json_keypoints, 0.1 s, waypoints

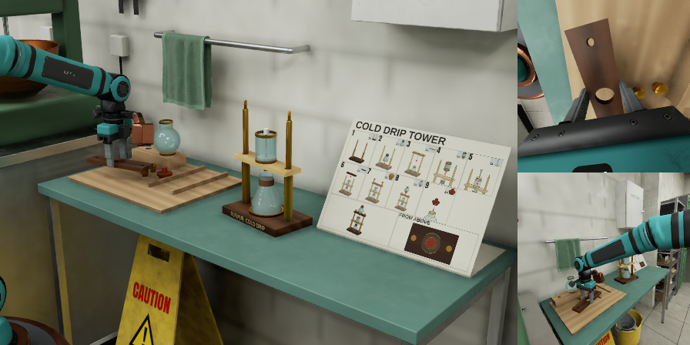R 562 175 856, 0 0 -100, 89 45 0, 53. Camera -262 -1679 1466, 56 77 -31, 81 -59 0
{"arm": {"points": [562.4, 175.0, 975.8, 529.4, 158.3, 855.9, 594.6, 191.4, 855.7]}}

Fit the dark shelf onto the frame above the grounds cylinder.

{"arm": {"points": [563.9, 169.4, 979.6, 535.0, 154.8, 859.8, 591.4, 183.2, 859.4]}}
